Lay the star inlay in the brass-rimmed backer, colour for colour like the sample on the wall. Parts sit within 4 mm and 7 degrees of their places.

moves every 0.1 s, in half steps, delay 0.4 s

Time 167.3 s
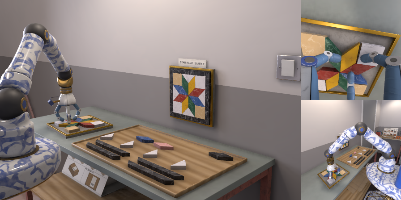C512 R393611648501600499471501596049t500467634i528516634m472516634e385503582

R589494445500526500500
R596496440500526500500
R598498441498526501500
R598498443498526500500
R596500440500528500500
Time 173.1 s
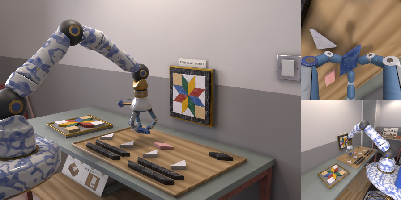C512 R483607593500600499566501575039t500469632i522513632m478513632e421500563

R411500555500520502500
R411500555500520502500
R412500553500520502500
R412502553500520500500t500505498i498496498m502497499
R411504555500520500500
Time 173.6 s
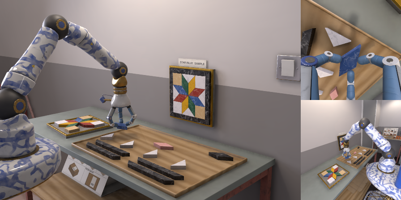C512 R459606608500600499579501562039t500469633i522513632m478512631e406496568

R411506555501520502500
R412506553501520502500
R412508553500520500500
R414510552500518500500
R428510543501516502500
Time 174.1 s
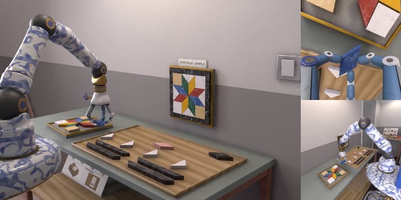C512 R434607623500600498589501545039t500469633i522513632m478512632e393496574

R447508533501512502500
R472506516
hold
R500498500
hold
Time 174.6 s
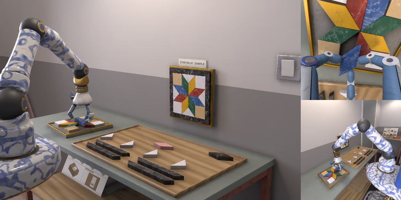C512 R413610636499600499596501529039t500469633i522513632m478512632e383499579

hold
hold
R502510500499500498500
R501518502e491514514
R500516502
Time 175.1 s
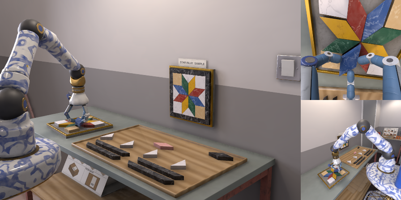C512 R410611637499600499596502528039t500469633i522513632m478512632e382500579

R500512500
R500506502
R501502504
hold
R500500500
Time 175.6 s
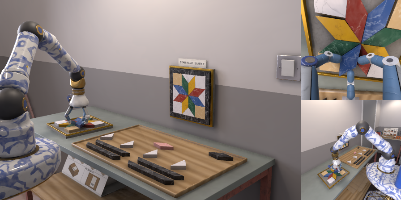C512 R411614638500600498596501528039t500469633i522513632m478512632e381502582

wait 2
Rt500503499i499497499m501497499
Rt500501500i500499500m500499500
Rt500500501i501500500m499500500
Rt500499501i501501500m499501500
Rt500498502i504502500m496503500
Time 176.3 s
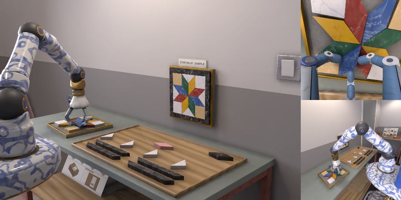C512 R411615638500600498596501528039t500469633i522513632m478512632e381502582

Rt500498501i505503501m495504501
Rt500500499
Ri503502501m497502501
hold
R500492500
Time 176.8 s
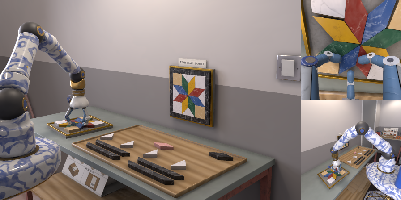C512 R411614638500600498596501528044t500467635i524514632m476514632e381502582

R500484500
R500474500
R503468495498498500500t500503500i498499500m503498500
R513474472498494500500t500501499i498499499m502499499
R524484448500492500500t500503499i495497498m505497498
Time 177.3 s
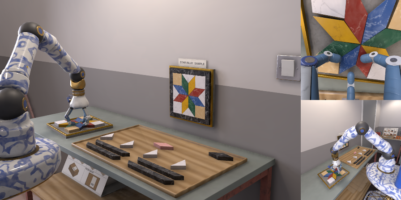C512 R411613638500600498596501528049t500468633i528516633m472516633e381502581

R537490422500488500500t500503500i497498500m502499500
R545494406500486500500t500500501i498499499m502498499
R548496400500484500500t500499500i500500501m500500501
R548500400500484500500t500501500
R546502398498484500500
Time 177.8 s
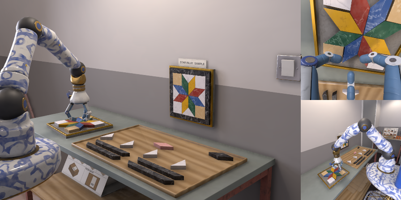C512 R414607630500600498595501533042t500470632i525514632m475514632e383494573

R546504398498484500500
R548506398498484500500
R548508398498484500500
R548508400498484500500
R548510400500484500500
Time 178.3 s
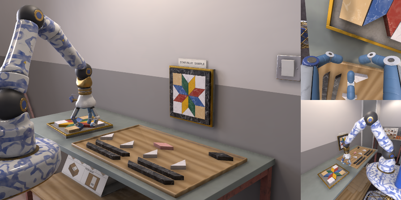C512 R427607603500600499588500547041t500472633i524514633m476514633e391485559

R548514398500484500500
R547518402498484500500
R539518419498486500500
R529516439498490500500
R514510468
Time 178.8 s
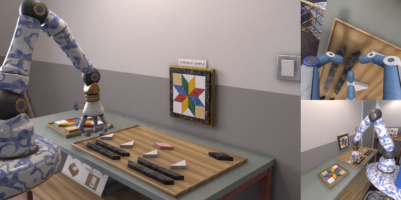C512 R440610575500600500580500560040t500472633i524514633m476514633e400482548

R504504491
hold
hold
hold
hold
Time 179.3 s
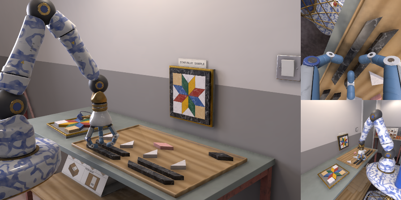C512 R447614559499600500574501567040t500472633i524514633m476514633e406483545

R500512502
R500526502
R500526500
R500516500
R498508500
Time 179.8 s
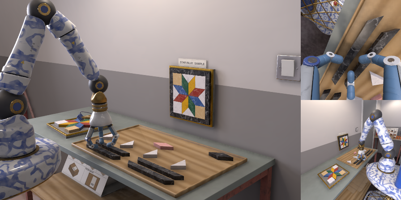C512 R448615559500600499574501567040t500472633i524514633m476514633e406484545

R500502500
hold
Rt500503500i497499500m503498500
Rt500508500i493496500m507496500
Rt500512500i489494500m511494500
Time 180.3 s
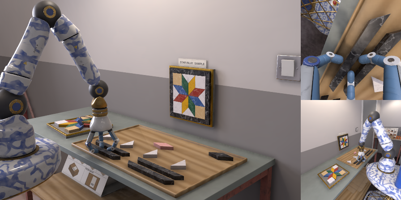C512 R447619559500600500574501567040t500472633i524514633m476514633e409485547

Rt500500499i498499499m502499499
Rt500500498i498498497m502498497
Rt500502496i497496495m503496495
Ri497497497
Rt500506498i496496498m504496498
hold
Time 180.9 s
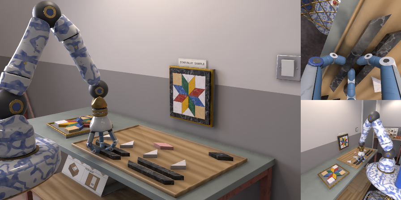C512 R447619559500600499574501567029t500477633i519512633m482512633e409485547

Rt500507498
Rm502496499
R500494500e493498503
R500488500t500506497i498495499m502495499e489496502
R500480500t500505497i496496497m504496497e485492492
